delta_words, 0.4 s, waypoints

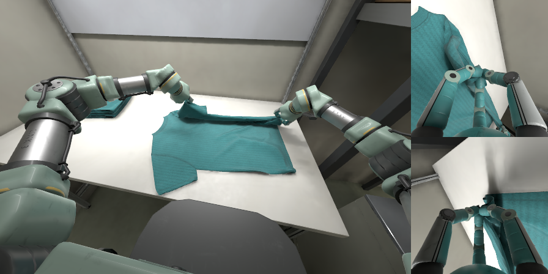R 396 426 582, 14 78 61, -79 46 -40, 1, tips 0 -9 144, 7 3 143, -8 3 142. L -98 348 633, 14 69 71, -4 -71 70, 0, tips 0 10 144, 8 4 141, -5 -3 142. Base. Camera 501, 0 70 72, 100 0 0

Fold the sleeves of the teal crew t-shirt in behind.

R left 5 down 15 near 26 tipnear 5 tipleft 1 open 25t500523484i472484474m528485475 L left 10 down 49 near 57 tipnear 7 tipleft 1 open 27t500477484i470509476m527516474 B500500500
